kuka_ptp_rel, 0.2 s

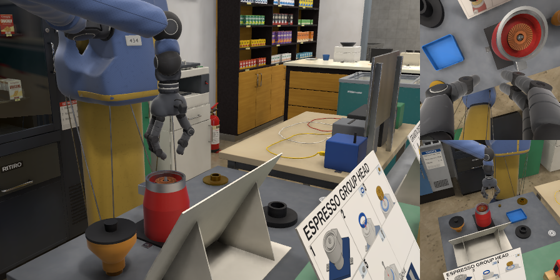R joints 110 49 -120 120 -71 4 -99, 649 -284 217, 0 0 -100, -22 -98 0, 42, tips 0 -33 176, 15 32 178, -15 32 178. Torso joints 733. Base. Camera 1568 -1038 588, -68 68 -28, 71 71 0

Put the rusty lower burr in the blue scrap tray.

PTP_REL {A1 1.09, A2 1.22, A3 -0.95, A4 -5.34, A5 -0.53, A6 2.22, A7 -1.59}
GRIP(41.5)
